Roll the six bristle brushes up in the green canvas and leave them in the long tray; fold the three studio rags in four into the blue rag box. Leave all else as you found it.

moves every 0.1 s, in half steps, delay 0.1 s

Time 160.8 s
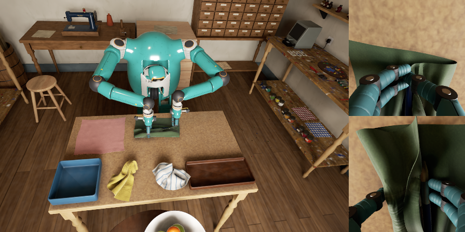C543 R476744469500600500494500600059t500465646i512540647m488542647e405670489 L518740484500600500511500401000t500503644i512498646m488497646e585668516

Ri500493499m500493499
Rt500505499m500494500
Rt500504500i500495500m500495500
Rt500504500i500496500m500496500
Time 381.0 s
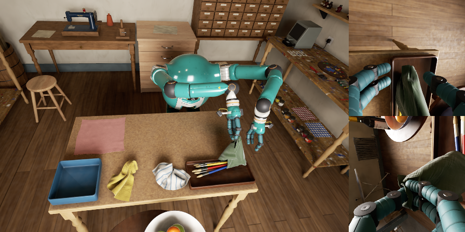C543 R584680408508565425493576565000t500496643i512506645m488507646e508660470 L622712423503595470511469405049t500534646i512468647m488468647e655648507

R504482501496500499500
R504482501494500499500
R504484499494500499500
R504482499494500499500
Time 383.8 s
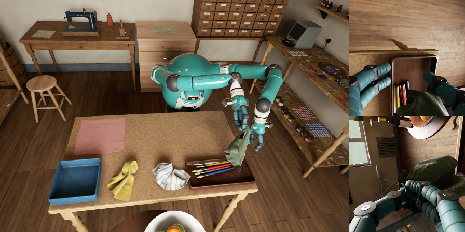C543 R587662407510550414494587550000t500497643i512506645m488507646e511652474 L622712423503595470511469405049t500534646i512468647m488468647e655648507

hold
hold
hold
hold
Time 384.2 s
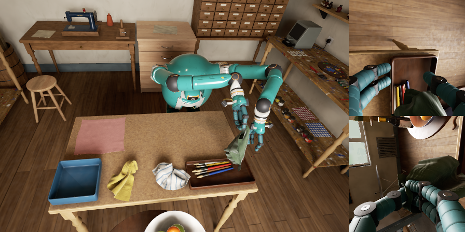C543 R587662407510550414494587550000t500497643i512506645m488507646e511652474 L622712423503595470511469405049t500534646i512468647m488468647e655648507

hold
hold
hold
hold
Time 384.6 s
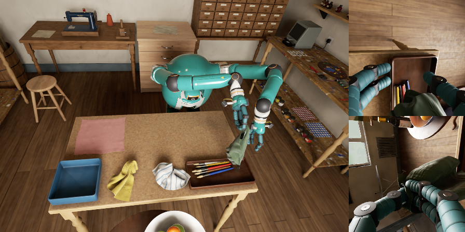C543 R587662407510550414494587550000t500497643i512506645m488507646e511652474 L622712423503595470511469405049t500534646i512468647m488468647e655648507

hold
hold
hold
hold
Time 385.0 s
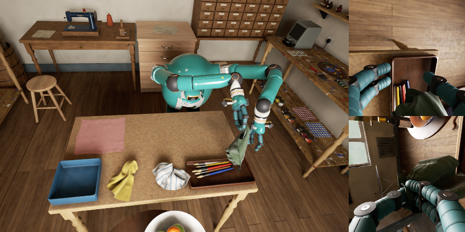C543 R587662407510550414494587550000t500497643i512506645m488507646e511652474 L622712423503595470511469405049t500534646i512468647m488468647e655648507

hold
hold
hold
hold
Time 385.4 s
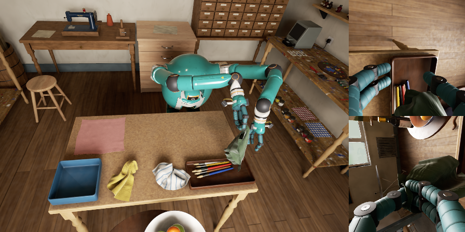C543 R587662407510550414494587550000t500497643i512506645m488507646e511652474 L622712423503595470511469405049t500534646i512468647m488468647e655648507

hold
hold
hold
hold
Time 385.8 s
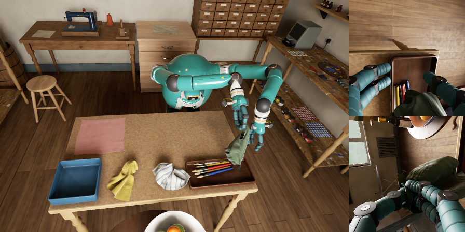C543 R587662407510550414494587550000t500497643i512506645m488507646e511652474 L622712423503595470511469405049t500534646i512468647m488468647e655648507

hold
hold
hold
hold
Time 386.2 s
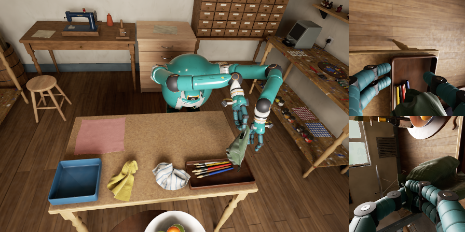C543 R587662407510550414494587550000t500497643i512506645m488507646e511652474 L622712423503595470511469405049t500534646i512468647m488468647e655648507

R493498509 L499500508498500500500
R485496520 L496500518494500499500
R478494527 L493498525492500499500
R474492531 L492496527494500499500
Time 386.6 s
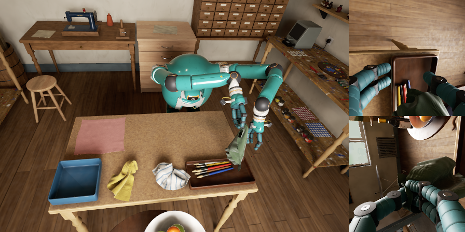C543 R586661410510550414494587549000t500497643i512506645m488507646e509652474 L621712426504594467510467406049t500534646i512468647m488468647e656647508

R472492533498500500500 L492498529494500499500
R471492537 L492498533492500499500
R469492538 L489498535490500499500
R468490542 L489498537490500499500
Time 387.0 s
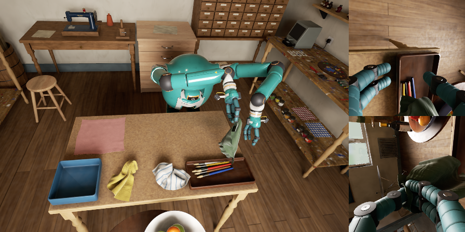C543 R580660418510549413494587548000t500497643i512506645m488507646e502650473 L620711432504592461510461408049t500534646i512468647m488468647e660646514

R466492542 L489496537490500499500
R466490542 L489496537490500499500e515494528
R466490542498500502500 L489498539492500499500
R466490544 L489498539492500499500
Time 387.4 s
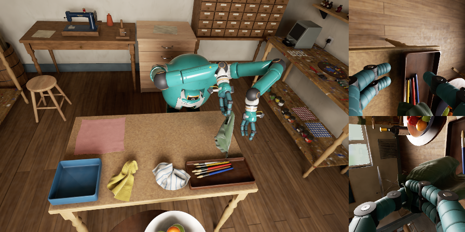C543 R572657428510548413494588548000t500497643i512506645m488507646e493647473 L617711441505589454510453412049t500534646i512468647m488468647e665645522

R466492542 L491498537490500499500e519514523
R469490540500502500500e473482509 L491498535490500499500e520516521
R471492537e472472515 L492498533492500499500
R473492535e471468518 L492498531494500499500
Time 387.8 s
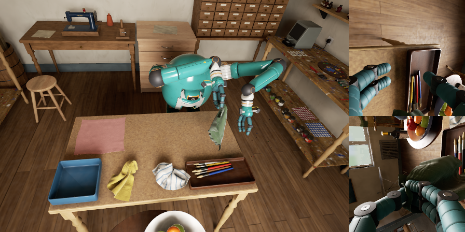C543 R565655437510547412494588547000t500497643i512506645m488507646e487643475 L615710449506585447509447416049t500534646i512468647m488468647e669648526

R476494531500500500500e476478513 L490498527494500499500
R478494527e483488508 L493498523494500499500
R483496520e485488508 L493498519494500499500
R486498514e487486510 L496500514
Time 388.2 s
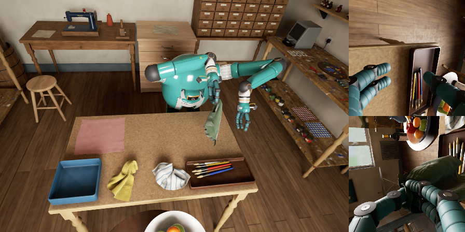C543 R561654443510547412495588547000t500497643i512506645m488507646e483640477 L614710454506583444509444418049t500534646i512468647m488468647e670648529

R493496509 L499500508
L499500504500500500500
R500500500
hold
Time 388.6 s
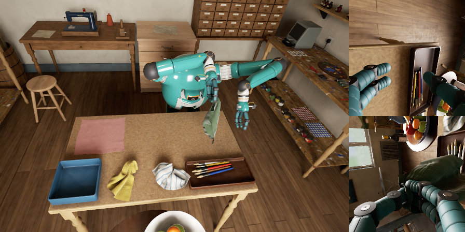C543 R559653444510547412495588547000t500497643i512506645m488507646e482638478 L613709455506582443509443419049t500534646i512468647m488468647e671649530

hold
hold
hold
R500502500 L500502500
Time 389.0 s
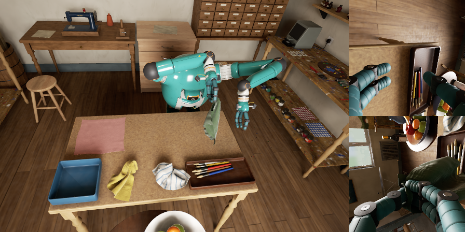C543 R559653444510547412494588547000t500497643i512506645m488507646e482638478 L613709455506582443509443419049t500534646i512468647m488468647e671649530

L500504500
R500502500e500492500 Le496488498
R500502498e498486500 L500502498e495478495
Re498480502 Le495472495
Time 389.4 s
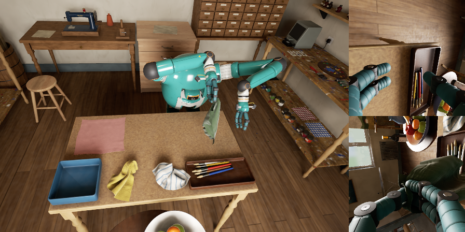C543 R559653444510547412494588547000t500497643i512506645m488507646e481638478 L613710455506582443509443419049t500534646i512468647m488468647e671648530

R500506498e498480502 L500506500e493470493
Re498476504 Le491464493
R500504500e498472504 Le489460491
R500504500e497470508 L500504500e487458490
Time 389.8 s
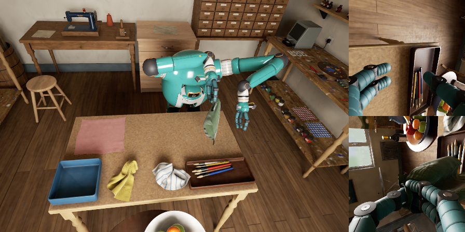C543 R559654444510547412494588547000t500497643i512506645m488507646e481632479 L613710455506582443509443419049t500534646i512468647m488468647e669639528

Re497468510 Le485456490
Re496468512 L500506502502500500500e483456490
Re496464518 Le481454491
Re498468518 L500504502e479460491
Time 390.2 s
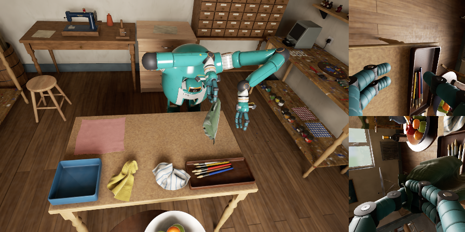C543 R559653444510547412495588546000t500497643i512506645m488507646e480626481 L613710455506582443509443418049t500534646i512468647m488468647e666631527

Re497472520 L500502500e480466495
R500502500e499476520 L500502500e480472497
Re499472526 Le479470503
R500502500e499482520 L500502502e484480502
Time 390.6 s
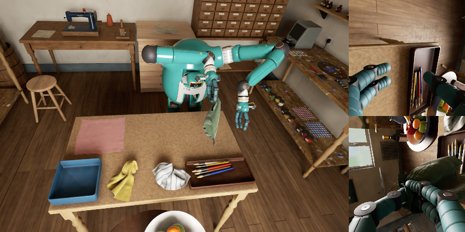C543 R560653444510547412494588546000t500497643i512506645m488507646e479619485 L613710455506582443509443418049t500534646i512468647m488468647e662623526

R500498500e500486516 Le487486504
R498500500e499492510 L500500502500500500500
hold
hold
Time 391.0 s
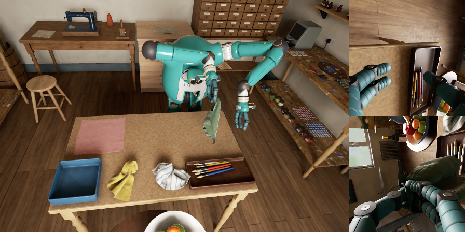C543 R559654444510547412494588547000t500497643i512506645m488507646e479616489 L613710455506582443509443418049t500534646i512468647m488468647e659620526

hold
hold
hold
hold
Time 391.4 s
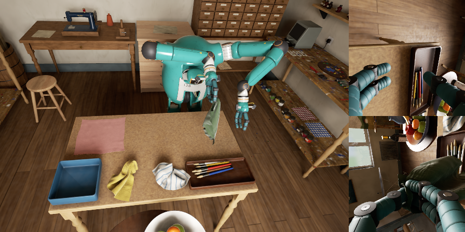C543 R559654444510547412494588547000t500497643i512506645m488507646e479616489 L613710455506582443509443418049t500534646i512468647m488468647e659620526

hold
E500493
E500485
E500482
hold
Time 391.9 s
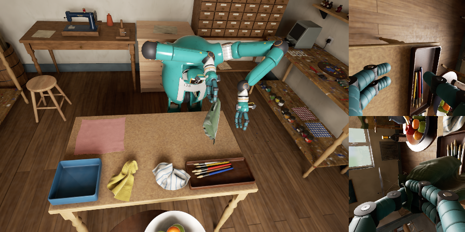C543 R559653444510547412494588547000t500497643i512506645m488507646e479616489 L613710455506582443509443418049t500534646i512468647m488468647e659620526

hold
hold
hold
hold
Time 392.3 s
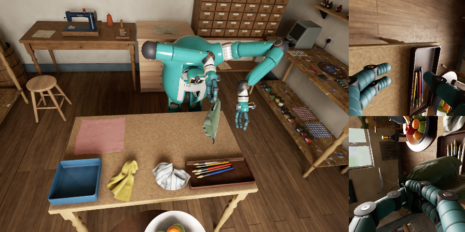C543 R559653444510547412494588547000t500497643i512506645m488507646e479616489 L613710455506582443509443418049t500534646i512468647m488468647e659620526

hold
hold
L502498500501502504500
L502498500503506510500
L504496501504508515500
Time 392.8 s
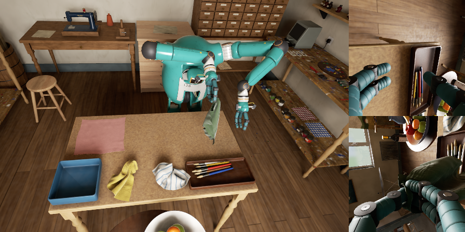C543 R559653444510547412494588547000t500497643i512506645m488507646e479616489 L613710455505582444509443418049t500534646i512467647m488468647e659620527

R502500500 L504496502508510517500
L502496500508512519500
R500500500 L502496500508512519500
L504496501509510521500
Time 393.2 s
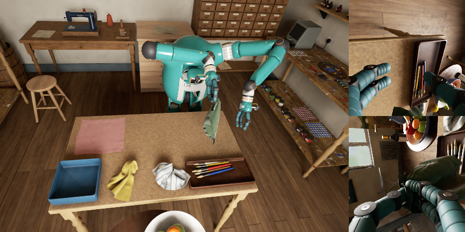C543 R559653444510547412494588547000t500497643i512506645m488507646e479616489 L613709456489585449510450414049t500534646i512467647m488468647e664620533

L504494501509512523500e521516523
L504496502509512525500
L506496503509512525500
L504498501509512525500
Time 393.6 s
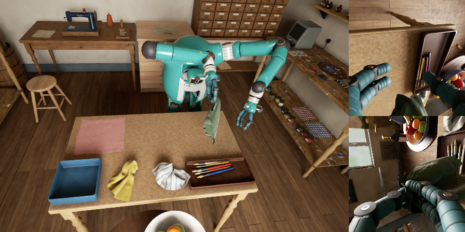C543 R559653444510547412494588546000t500497643i512506645m488507646e479616489 L614708456472585456511457410049t500534646i512467647m488468647e667623536

L504496501511510528500
L504496502511510528500
L502496502509510527500
L502498502509508525500
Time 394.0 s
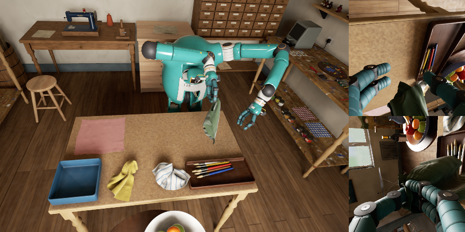C543 R559653444510547412494588547000t500497643i512506645m488507646e479616489 L614708457453581465511467406049t500534646i512467647m488468647e672631539

L502498502509508525500
L502498500507508523500
L502498500507506521500
L502498502506504519500
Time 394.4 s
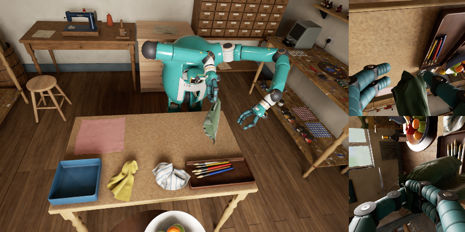C543 R559653444510547412494588547000t500497643i512506645m488507646e479616489 L614707457437573474511475404049t500534646i512467647m488468647e674638539

L502498502506504517500
L502500500504502515500
L500500500503502510500
L500500500501502506500
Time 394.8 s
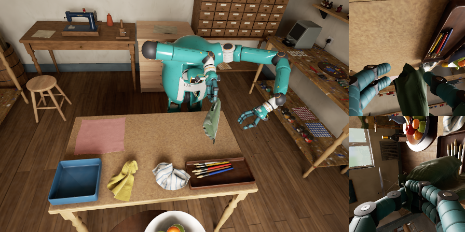C543 R559653444510547412494588547000t500497643i512506645m488507646e479616489 L614707457427565479511481403049t500534646i512467647m488468647e674643538

hold
hold
hold
L492504501500494500500
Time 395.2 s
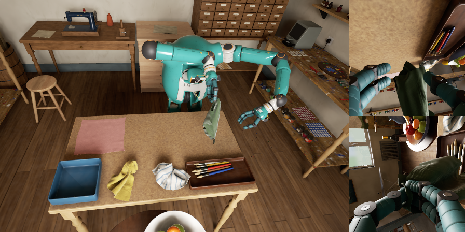C543 R559653444510547412494588547000t500497643i512506645m488507646e479616489 L614706457425563480511482402049t500534646i512467647m488468647e674644538

L483506504500488500500
L479508505500484500500
L475508503498482500500
L471510502498478500500
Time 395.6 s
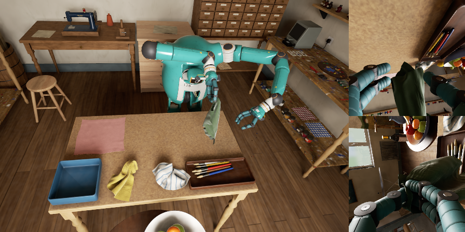C543 R559653444510547412494588547000t500497643i512506645m488507646e479616489 L610708458427563473520482404049t500534646i512467647m488468647e675643540

L471512504498476502500
L469512504498476504500
L465514504495476505500
L463514505495474507500
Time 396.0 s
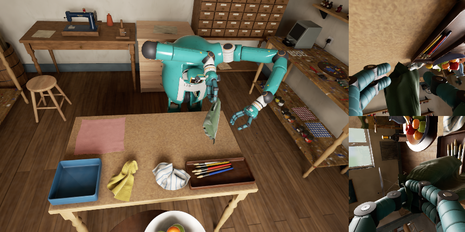C543 R559653444510547412494588547000t500497643i512506645m488507646e479616489 L603711459433561457539480410049t500534646i512467647m488468647e675641541

L463514505495472509500t500499500i500501500m500501500
L461514505492472513500
L461516505492472515500
L465516506492474515500
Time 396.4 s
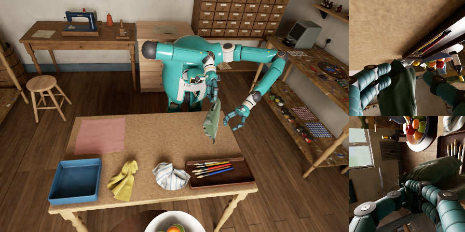C543 R559653444510547412494588547000t500497643i512506645m488507646e479616489 L596714460438553443556480420048t500533646i512468647m488468647e675641540

L465516504492474515500t500499500i500501500
L465516504491476519500
L465516504491478521500
L467516506489478521500
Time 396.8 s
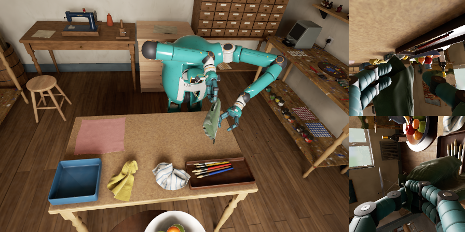C543 R559653444510547412494588547000t500497643i512506645m488507646e479616489 L588717460443542429572484433047t500532646i512469647m488468647e673648535

L469512504489480519500m500501500
L469512504489484519500
L473512503491486519500
L477512503491488519500
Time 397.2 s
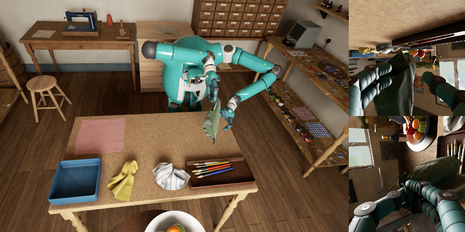C543 R559653444510547412494588547000t500497643i512506645m488507646e479616489 L580719461449527419583493445046t500532646i512469647m488469647e670664531

L480510501492490517500t500499500i500501500
L484508502494492513500
L486506502494494511500
hold
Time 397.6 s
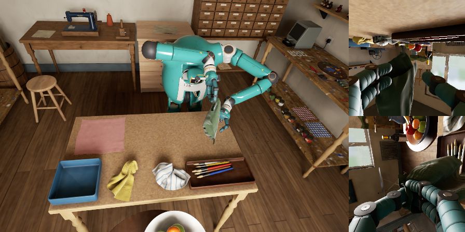C543 R559653444510547412494588547000t500497643i512506645m488507646e479616489 L577721461451519415587499450046t500532646i512469647m488469647e668672530

L498502500
hold
hold
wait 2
Re504474513
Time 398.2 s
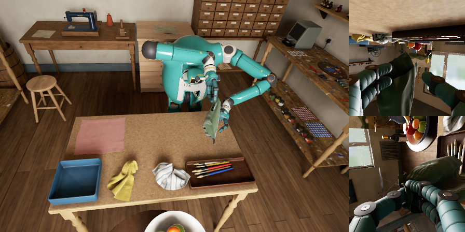C543 R559653444510547412494588547000t500497643i512506645m488507646e479616489 L576721461452517414587500451045t500531646i512470647m488469647e667675530

Re508446529
R500498502500502500500e513432540
R500498502e517436542
Re519440543
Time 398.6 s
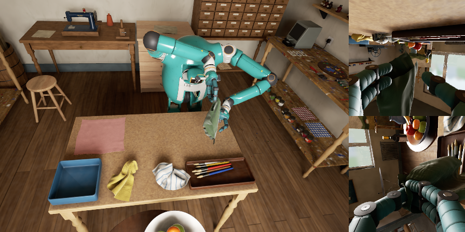C543 R560653444510546412494589546000t500497643i512506645m488507646e481606494 L576721461452517414587500451045t500531646i512470647m488469647e668674530

R498502500e522438549
Re526444550
Re530448552
Re532452552
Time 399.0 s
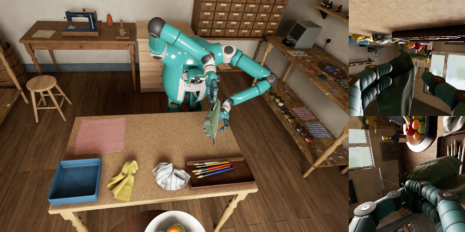C543 R559653444510546412494589546000t500497643i512506645m488507646e486594504 L576721461452517414587500451045t500531646i512470647m488469647e668675530

R500500500502500498500e528458550
R498500498504494501500e508476529
R500494498502488502500
R498502498506482503500
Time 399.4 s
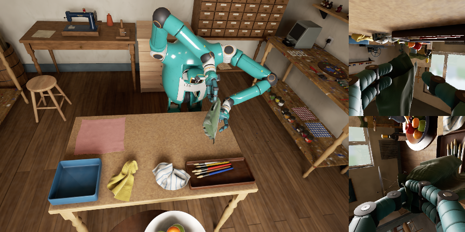C543 R560653444513547413493588547000t500497643i512506645m488507646e491585514 L576721461452517414587500451045t500531646i512470647m488469647e668674530

R499500496506478503500
R499496496505476505500
R501498496505474505500
R501498496504472502500
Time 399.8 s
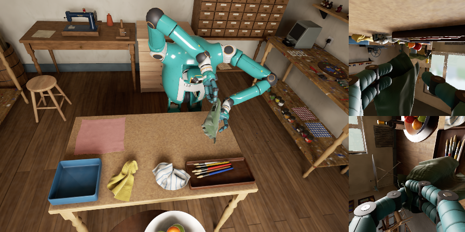C543 R560653444527552419480585548000t500497643i512506645m488507646e481586513 L576721461452517414587500451045t500531646i512470647m488469647e668675530

R499498494504470502500
R499498494504468502500
R501496494504468501500
R501498494504468499500
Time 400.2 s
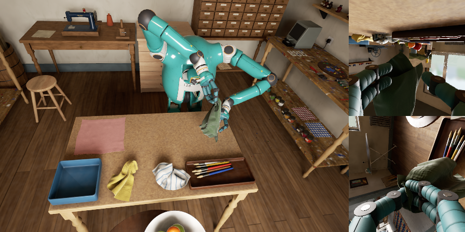C543 R560653443541555427469584545000t500497643i512506645m488507646e474588512 L576721461452517414587500451045t500531646i512470647m488469647e668675530

R501498494502468498500e475502505
R499498494500468498500
R501496494500470498500
R501500492501472496500e518480516
